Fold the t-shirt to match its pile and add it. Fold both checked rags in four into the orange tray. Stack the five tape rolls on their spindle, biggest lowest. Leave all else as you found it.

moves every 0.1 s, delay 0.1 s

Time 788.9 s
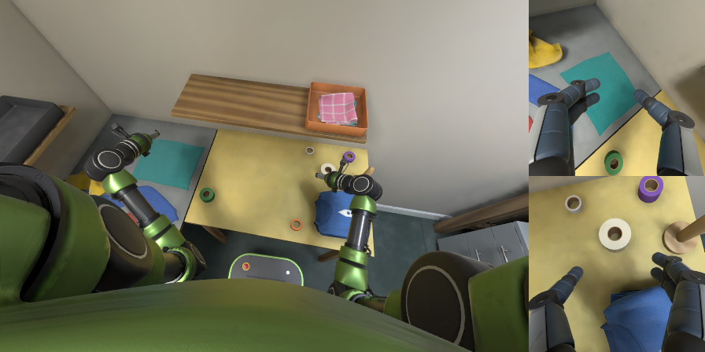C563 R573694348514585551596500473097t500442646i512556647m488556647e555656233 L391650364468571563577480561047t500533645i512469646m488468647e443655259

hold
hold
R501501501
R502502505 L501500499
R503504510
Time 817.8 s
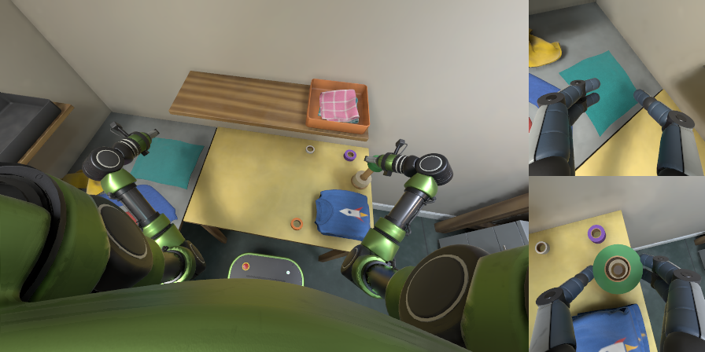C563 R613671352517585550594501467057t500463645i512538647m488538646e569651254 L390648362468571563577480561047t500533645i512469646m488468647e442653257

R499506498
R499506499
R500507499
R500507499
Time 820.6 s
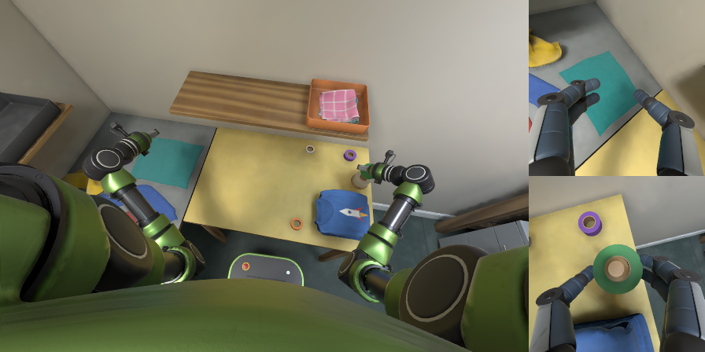C563 R613687352517585550594501467057t500463645i512538647m488538646e567651251 L390648362468571563577480561047t500533645i512469646m488468647e442653257

R500506499
R500507499
R500507499
R500507499
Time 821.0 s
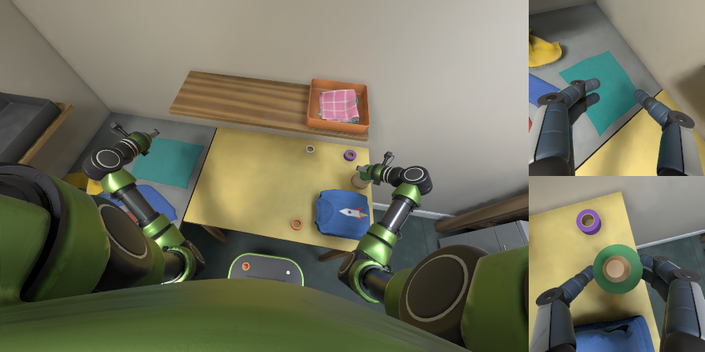C563 R613690352517585550594501467057t500463645i512538647m488538646e567651251 L390648362468571563577480561047t500533645i512469646m488468647e442653257

R500506499
R500506499
R500506499
R499507499
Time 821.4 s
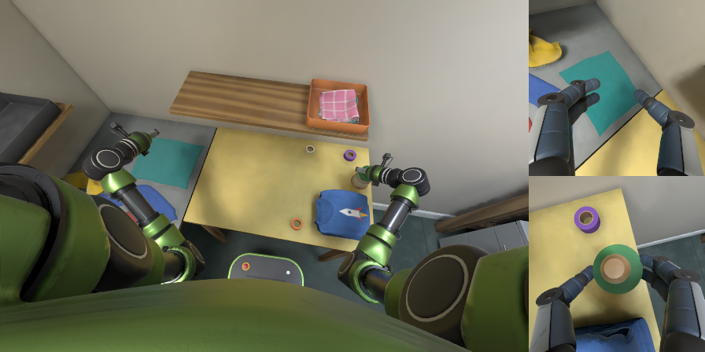C563 R615693356517585550594501467057t500463645i512538647m488538646e568653255 L392649368469571563578480560047t500533645i512469646m488468647e443654263

R499507499
R499507500
R500506500
R500506500
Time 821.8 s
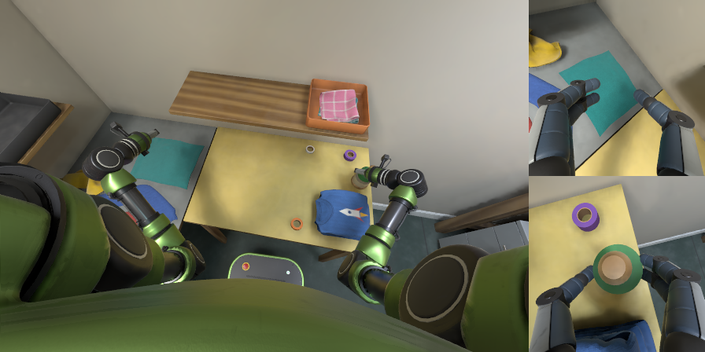C563 R613695352517585550594501467057t500463645i512538647m488538646e566651250 L390648362468571563577480561047t500533645i512469646m488468647e442653257

R500506499
R500507499
R500507499
R500506499
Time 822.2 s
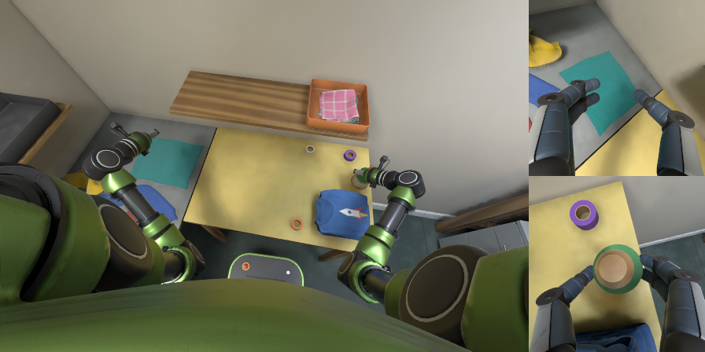C563 R615698356517585550594501467057t500463645i512538647m488538646e568653255 L392649368469571563578480560047t500533645i512469646m488468647e443654263

hold
hold
hold
Rt500509499i500493499m500492499
Rt500501500i500499500m500499500
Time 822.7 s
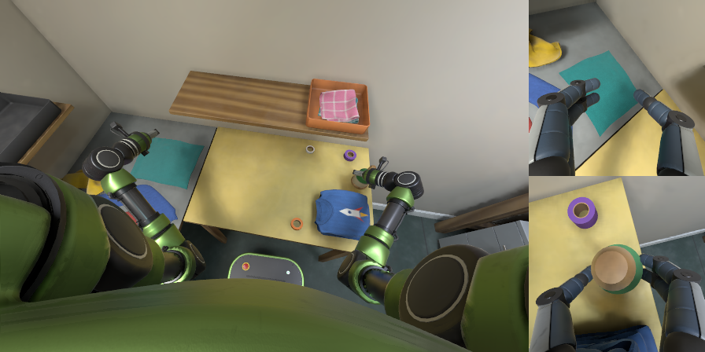C563 R613698352517585550594501467058t500463645i512538647m488538646e566651250 L390648362468571563577480561047t500533645i512469646m488468647e442653257

Rt500499500i500501500m500501500
Rt500497500i500503500m500503500
Rt500497500i500504500m500504500
Rt500492500i500507500m500507500
Rt500490500i500508500m500508500
Rt500492500i500506500m500506500
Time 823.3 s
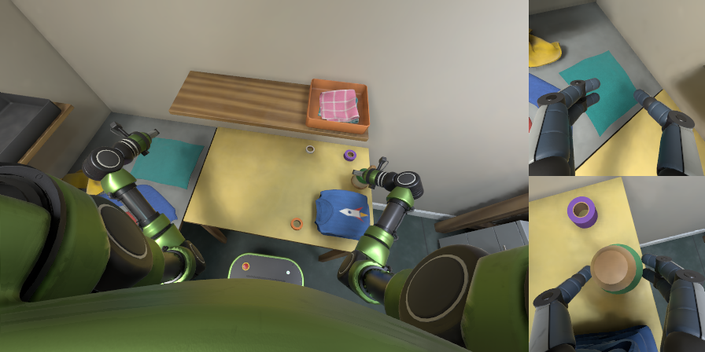C563 R613698352517585550594501467072t500455645i512545647m488545647e566651250 L390648362468571563577480561047t500533645i512469646m488468647e442653257

Rm500503500
hold
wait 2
R500495499
R500491499
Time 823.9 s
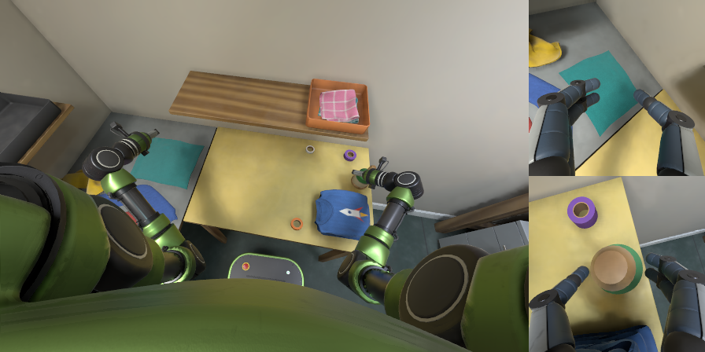C563 R613698352517585550594501467079t500451645i512548647m488548647e566651250 L390648362468571563577480561047t500533645i512469646m488468647e442653257

R500483499
R500477499
R500468499
R500463501
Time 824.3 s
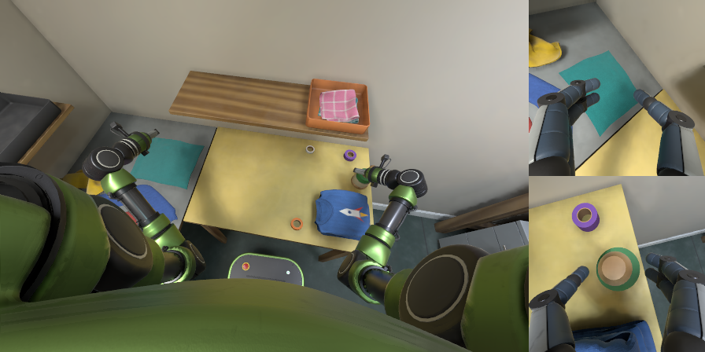C563 R613692352517585550594501467079t500451645i512548647m488548647e566651251 L390648362468571563577480561047t500533645i512469646m488468647e442653257

R501460506499501500500
R501462512498502500500
R502468521497502500500
R503476528496502501500
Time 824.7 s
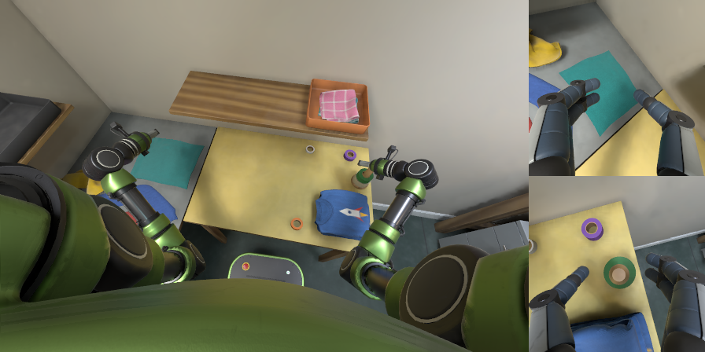C563 R613679356518586548594500466079t500451645i512548647m488548647e569650255 L390648362468571563577480561047t500533645i512469646m488468647e442653257

R501487534495503502500
R499498537494503503500
R496507538493504503500
R493513538493504503500
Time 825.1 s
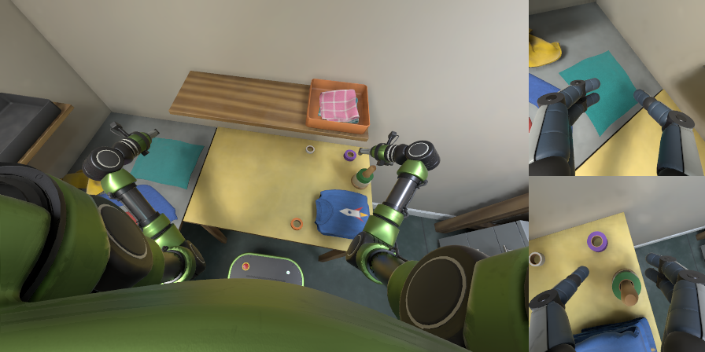C563 R616679371517589542593500462079t500451645i512548647m488548647e576648270 L392649368469571563578480560047t500533645i512469646m488468647e443654263

R491519534494503502500
R490523531495503502500
R490528526
R490531522497502501500
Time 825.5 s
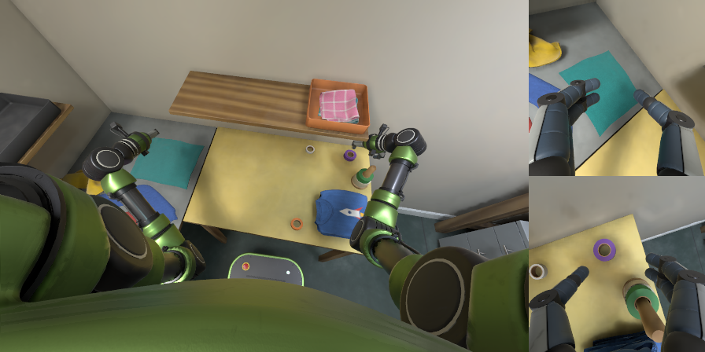C563 R612688382516592535591500459079t500451645i512548647m488548647e578644279 L392649368469571563578480560047t500533645i512469646m488468647e443654262

R490534519497502501500
R491536517497502502500t500501500m500499500
R494537516i500499500
R496537514498501501500i500500499
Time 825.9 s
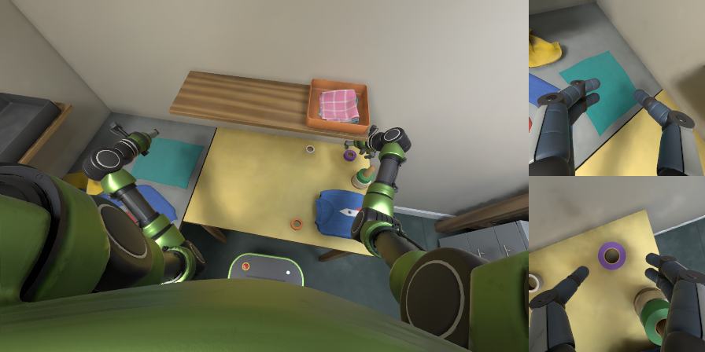C563 R610698388515594532590500457079t500452645i512548647m488547647e579641285 L392649368469571563578480560047t500533645i512469646m488468647e443654262

R499534511t500505500i500497500m500497500
R499530508t500502500m500498500
R500524504t500505500i500496500m500496500
R500517502t500499500i500499500m500499500
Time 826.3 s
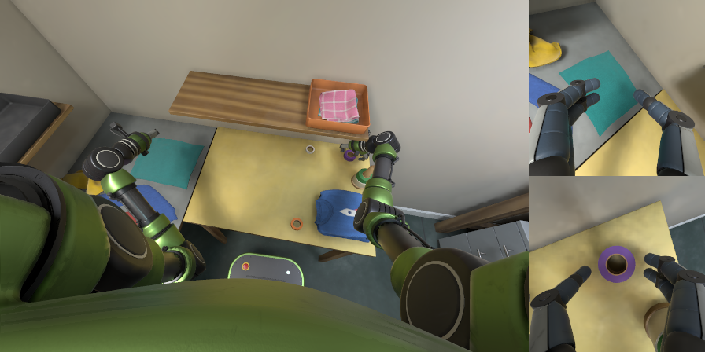C563 R610709391515594530590500457073t500455645i512545647m488545646e580638290 L392649367469571563578480560047t500533645i512469646m488468647e443654262

R500510500t500499500
hold
hold
hold
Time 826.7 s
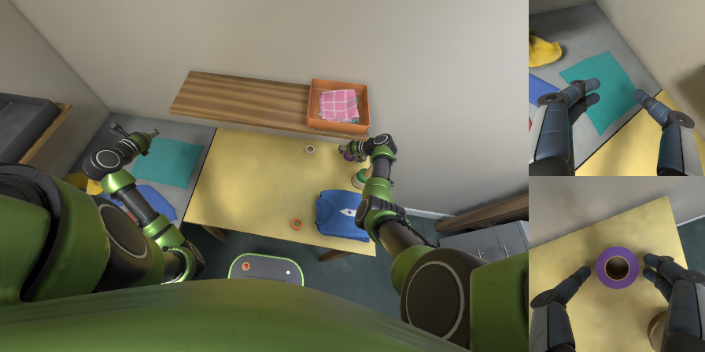C563 R610711391515594531590500457073t500454645i512545646m488544646e581637291 L392649367469571563578480560047t500533645i512469646m488468647e443654262

hold
Rt500505500i500495500m500495500
hold
Rt500505500i500495500m500495500
Rt500505500i500495500m500495500
Rt500505500i500495500m500495500
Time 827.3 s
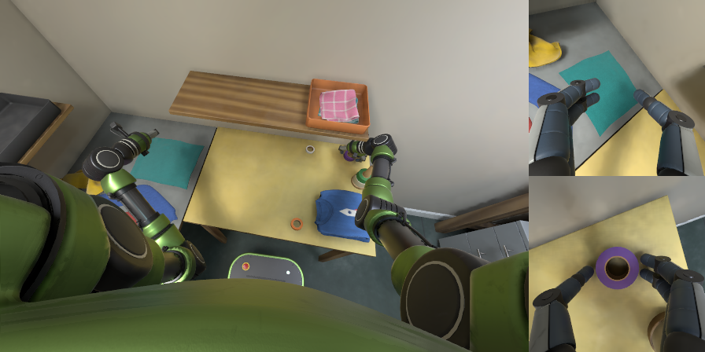C563 R610711391515594531590500457063t500459645i512540646m488539647e581637291 L392649367469571563578480560047t500533645i512469646m488468647e443654262

Rt500505500i500495500m500495500
Rt500505500i500495500m500495500
Rt500505500i500495500m500495500
Rt500505500i500495500m500495500
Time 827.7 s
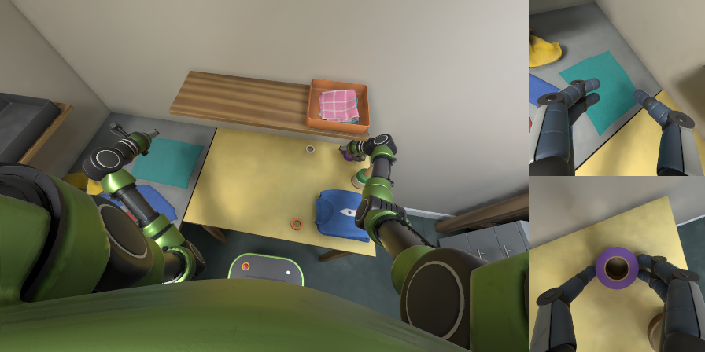C563 R610711391515594531590500457052t500464646i512535647m488534647e581637291 L392649367469571563578480560047t500533645i512469646m488468647e443654262

Rt500499500i500501500m500495500
Rt500505499i500496499m500496499
Rt500512498i500491499m500492499
Rt500518496i500487498m500489498
hold
Ri500487497m500488497
Rm500487497
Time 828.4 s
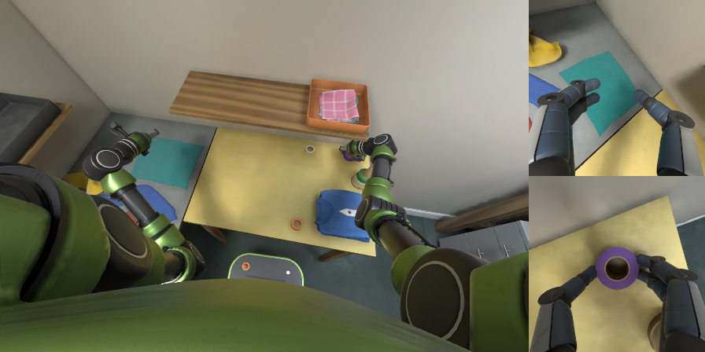C563 R610711391515594531590500457050t500466645i512534647m488533647e581637291 L392649367469571563578480560047t500533645i512469646m488468647e443654262

hold
hold
R500495499
R500490498
R500482498
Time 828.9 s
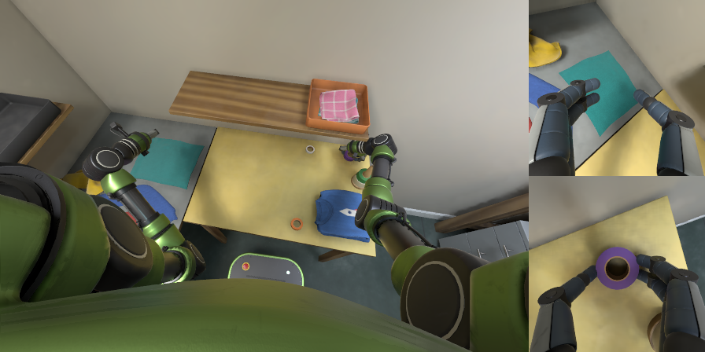C563 R610710391515594531590500457049t500466645i512534646m488532646e581637291 L392649367469571563578480560047t500533645i512469646m488468647e443654262

R501475496
R502468495501501500500
R503463493
R505460490500502501500
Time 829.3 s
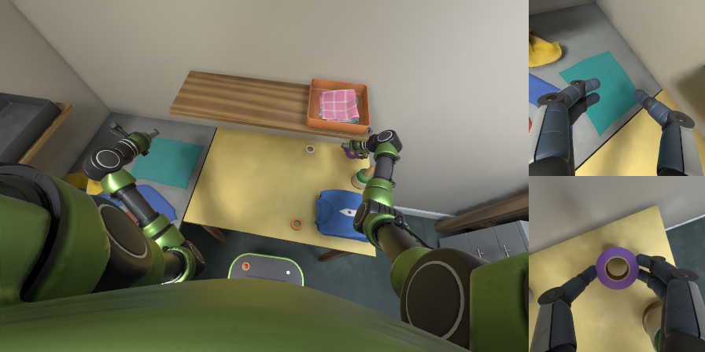C563 R610701390515594531590500456049t500466645i512534646m488532646e580639288 L392649367469571563578480560047t500533645i512469646m488468647e443654262

R507460487500502501500
R509461484500502500500
R510461482500502500500
R510463479500502500500
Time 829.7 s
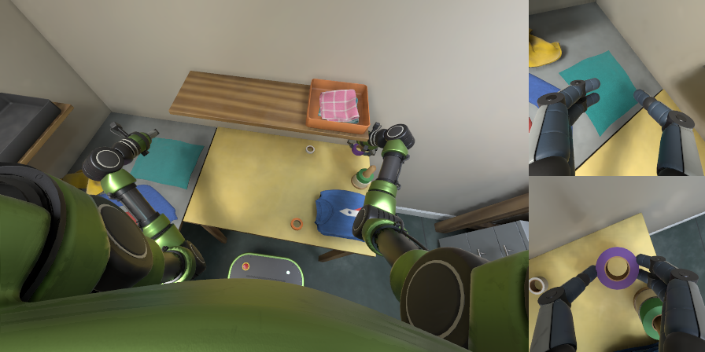C563 R613689386516594531589500454049t500466645i512534646m488532646e579641284 L392649367469571563578480560047t500533645i512469646m488468647e443654262

R509464476500502500500
R508466473500502500500
R507469470499502500500
R505473467499502500500
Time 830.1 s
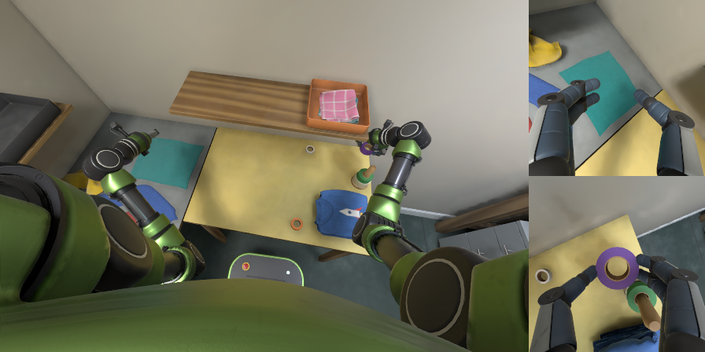C563 R615678378516594531588501452049t500466645i512534646m488532646e579644279 L392649367469571563578480560047t500533645i512469646m488468647e443654262

R504477464499502500500
R501485461500502500500
R498492459
R497497461
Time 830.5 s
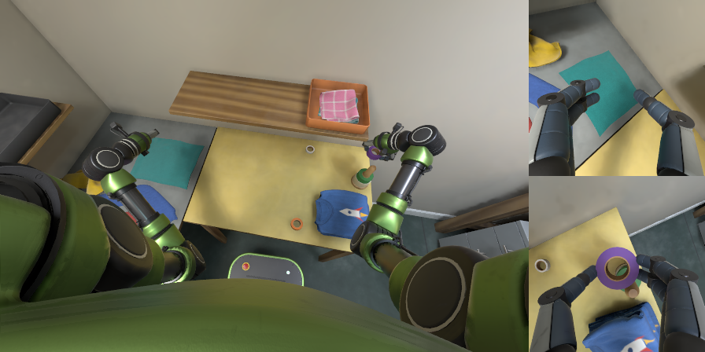C563 R616672366517594530587500450049t500466645i512534646m488532646e577647272 L392649368469571563578480560047t500533645i512469646m488468647e443654262

R496499466
R497500473
R497500480
R498500488
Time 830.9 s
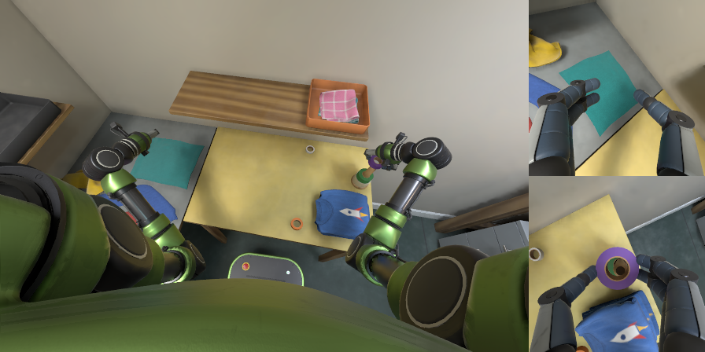C563 R613671352517594531587500451049t500466645i512534646m488532646e572649261 L390648362468571563577480561047t500533645i512469646m488468647e442653257

hold
hold
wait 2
R501500499
R501503499
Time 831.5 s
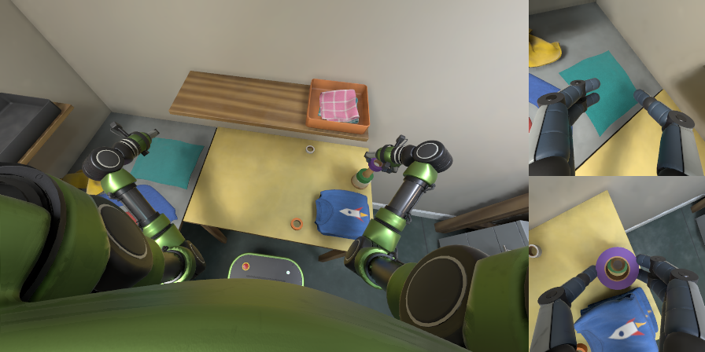C563 R615672355517594530587500450049t500466645i512534646m488532646e573650264 L392649368469571563578480560047t500533645i512469646m488468647e443654263

R501505499
R500507499
R500507499
R500507499
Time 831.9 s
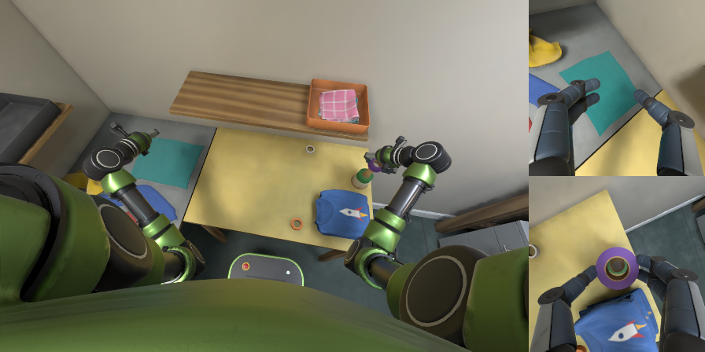C563 R615674356517594530587500450049t500466645i512534646m488532646e573650264 L392649368469571563578480560047t500533645i512469646m488468647e443654263

R500507499
R500507499
R500507499
R500507499
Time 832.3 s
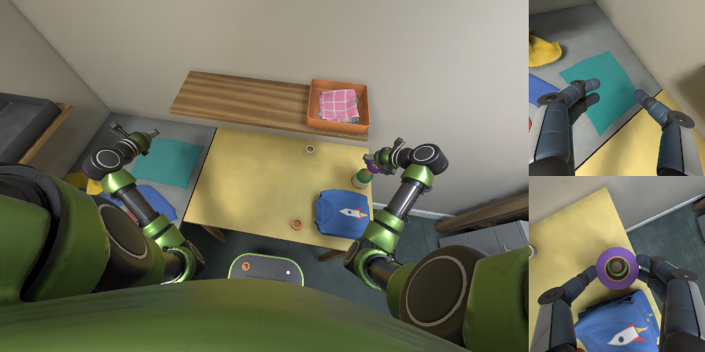C563 R615677356517594530587500450049t500466645i512534646m488532646e573651263 L392649368469571563578480560047t500533645i512469646m488468647e443654263

R500507499
R500507499
R500507499
R500507499
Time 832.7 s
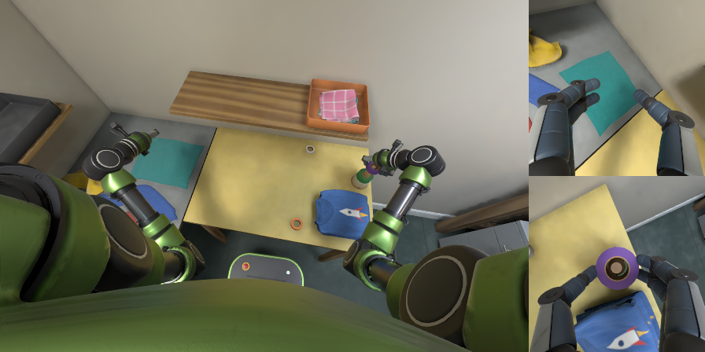C563 R615679356517594530587500450049t500466645i512534646m488532646e572651263 L392649368469571563578480560047t500533645i512469646m488468647e443654263

R499507499
R499507499
R499507499
R500507499
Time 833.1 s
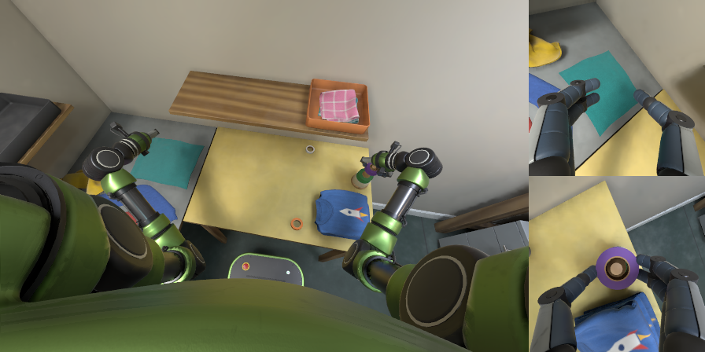C563 R615682356517594530587500450049t500466645i512534646m488532646e572651262 L392649368469571563578480560047t500533645i512469646m488468647e443654263

R500506499
R500506499
R500507499
R500507499
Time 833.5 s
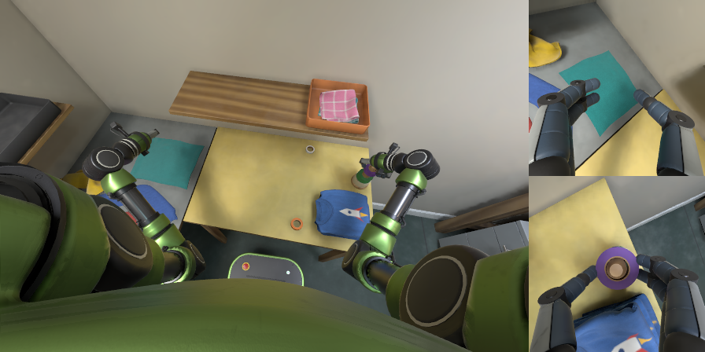C563 R615684356517594530587500450049t500466645i512534646m488532646e571651262 L392649368469571563578480560047t500533645i512469646m488468647e443654263

R500507499
R500507499
R500507499
R500507499
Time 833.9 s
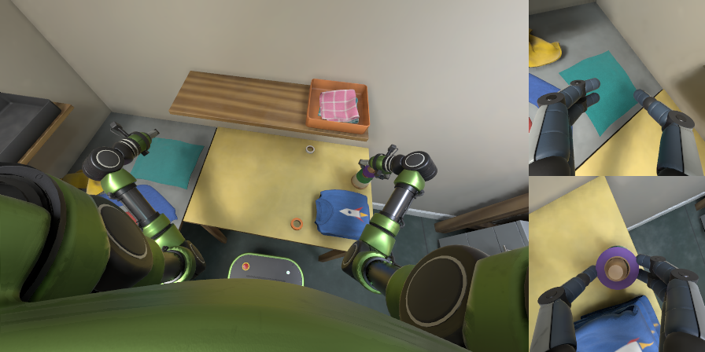C563 R615687356517594530587500450049t500466645i512534646m488532646e571651261 L392649368469571563578480560047t500533645i512469646m488468647e443654263

R500507499
R500507499
R500507499
R500507499
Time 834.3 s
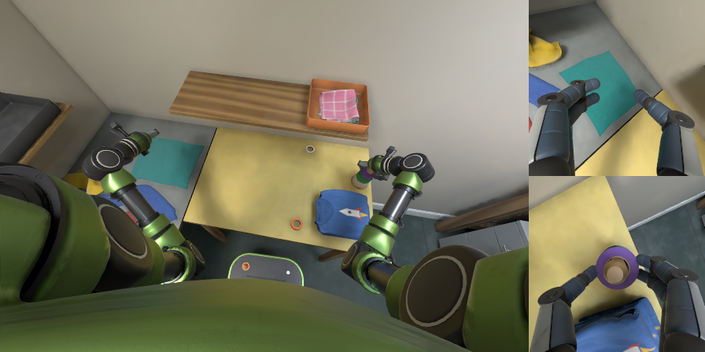C563 R615690356517594530587500450049t500466645i512534646m488532646e571651261 L392649368469571563578480560047t500533645i512469646m488468647e443654263

R500507499
R500507500
R500507500
R499507499
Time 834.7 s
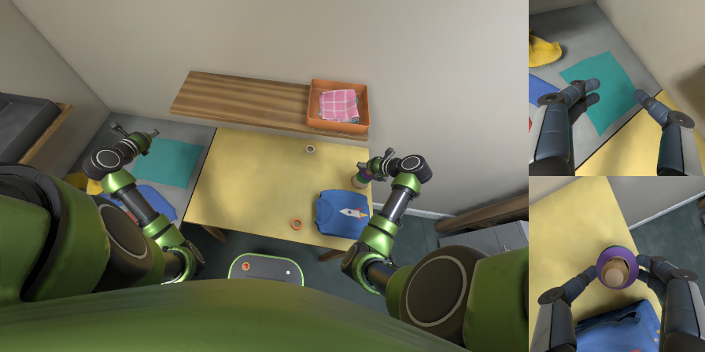C563 R615692356517594530587500450049t500466645i512534646m488532646e571652261 L392649368469571563578480560047t500533645i512469646m488468647e443654263

R499505499
R500503499
R500501499
hold
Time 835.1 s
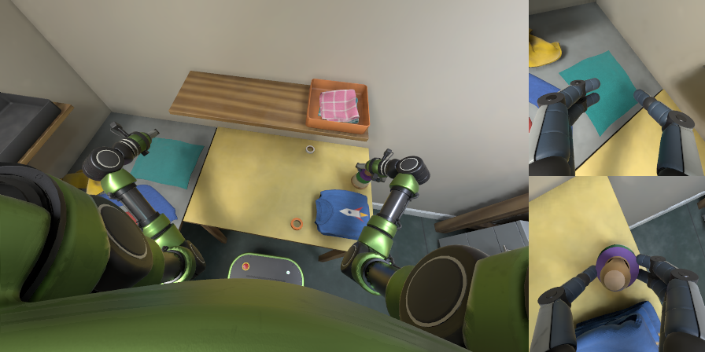C563 R615693356517594530587500450049t500466645i512534646m488532646e571652261 L392649368469571563578480560047t500533645i512469646m488468647e443654263

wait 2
Rt500512498i500490499m500491499
Rt500504500i500497500m500497500
Rt500499500i500501500m500501500
Rt500498500i500502500m500502500
Rt500497500i500503500m500503500
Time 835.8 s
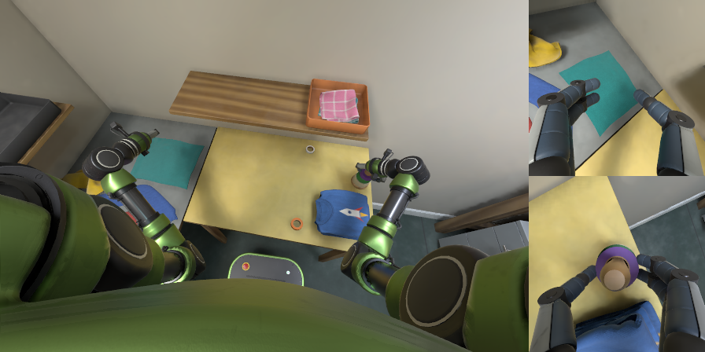C563 R613692351517594530587500451053t500464645i512535647m488534647e569650256 L390648362468571563577480561047t500533645i512469646m488468647e442653257

Rt500496500i500504500m500504500
Rt500491500i500509500m500510500
Ri500507500
hold
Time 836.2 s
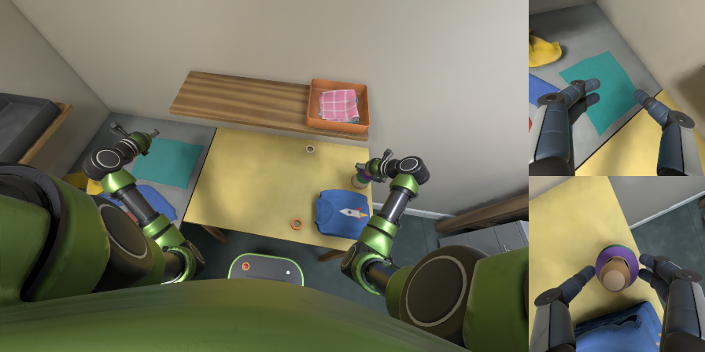C563 R615693356517594530587500450067t500457645i512542647m488541647e570652260 L392649368469571563578480560047t500533645i512469646m488468647e443654263

Rt500498500
Rm500501500
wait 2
R500494499
R500488499
R499479498
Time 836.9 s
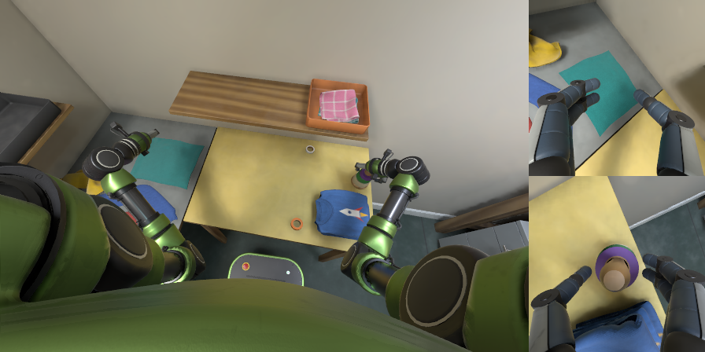C563 R615693356517594530587500450071t500455645i512543647m488544647e571652261 L392649368469571563578480560047t500533645i512469646m488468647e443654263

R498471495m500499500
R493463491498502501500
R488458486497504502500t500501500i500499500
R480461480496505502500t500505500i500497500m500497500
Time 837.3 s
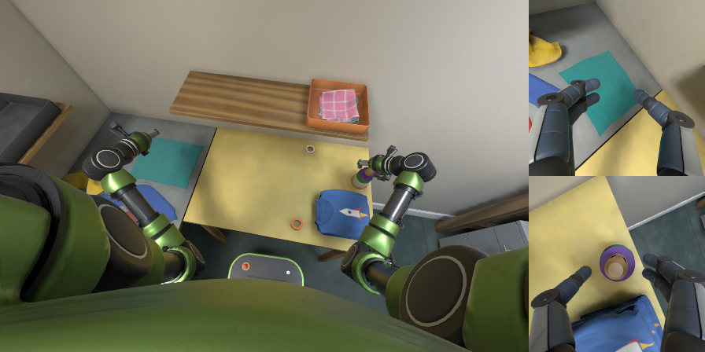C563 R614683354517594529586500449071t500455645i512543647m488544647e570652261 L392649368469571563578480560047t500533645i512469646m488468647e443654263

R473469475495506503500t500501500i500499500m500499500
R465481472495506503500
R459491472495506504500
R456498472495505503500
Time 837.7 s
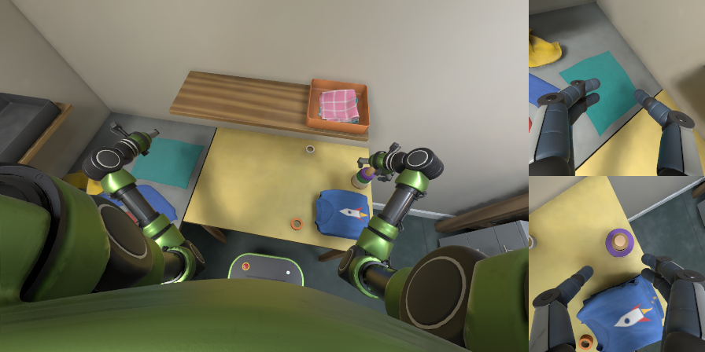C563 R605674347516596524583500444068t500457645i512542647m488542647e566653255 L392649368469571563578480560047t500533645i512469646m488468647e443654263

R454501474495504503500
R454502474496504503500
R454503475496504503500
R454504475497504503500
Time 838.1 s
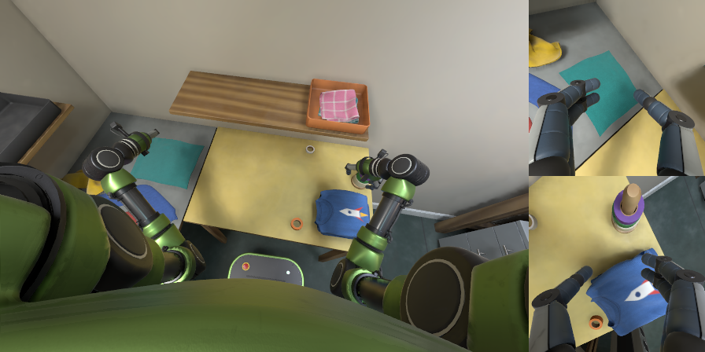C563 R588673334514597518580500440068t500456645i512542647m488542647e558653241 L390648362468571563577480561047t500533645i512469646m488468647e442653257

R454504474497504503500
R454505473497503503500
R455506473497503503500
R455507473497503503500
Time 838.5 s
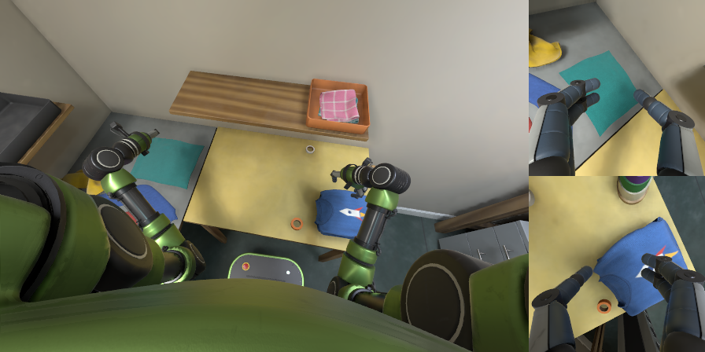C563 R573675326512598514577500437068t500456645i512542647m488542647e554653230 L390648362468571563577480561047t500533645i512469646m488468647e442653257

R456509472497502503500
R456510472497502503500
R457512472497502503500
R457513472498502503500
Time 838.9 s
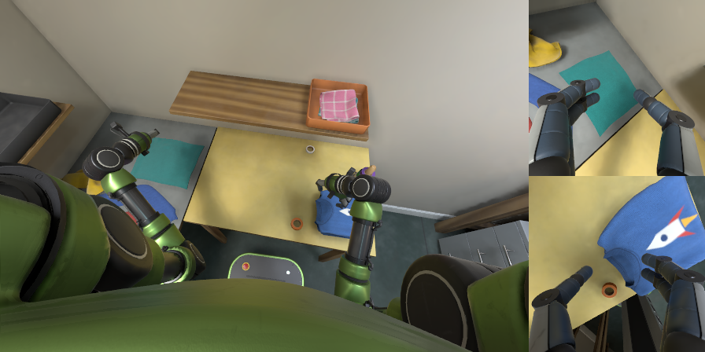C563 R559677317510599510576499435068t500456645i512542647m488542647e553651219 L390648362468571563577480561047t500533645i512469646m488468647e442653257

R458515472498502503500
R460518472497503504500
R461522473497503504500
R465529475
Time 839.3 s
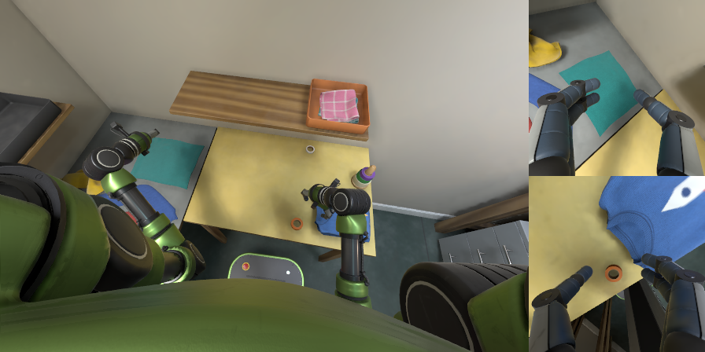C563 R545683309507600507574500433068t500456645i512542647m488542647e557648208 L390648362468571563577480561047t500533645i512469646m488468647e442653257

R470534478
R477536483
R484535487500500501500
R490529492
